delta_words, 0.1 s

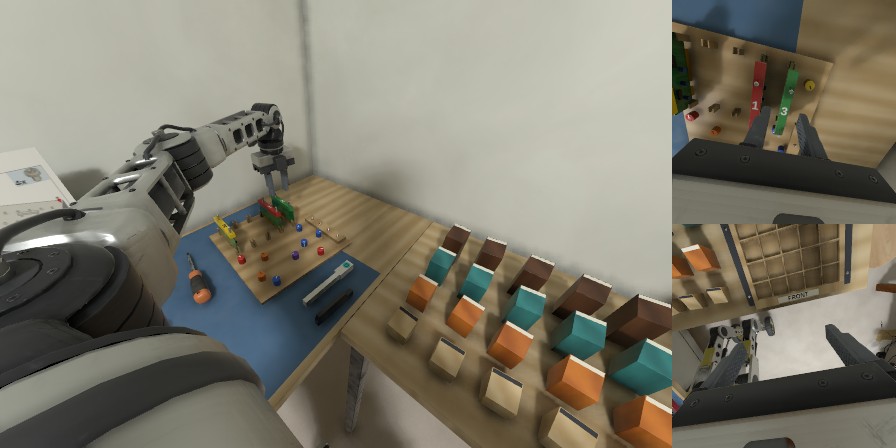R 475 209 -152, 0 100 0, 77 0 -64, 110. L -179 337 624, 0 100 0, 73 0 69, 37. Base. Head 40 37. Camera 457, 0 61 80, 100 0 0

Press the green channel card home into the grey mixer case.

L right 1 down 18 tipaway 0 B500500500
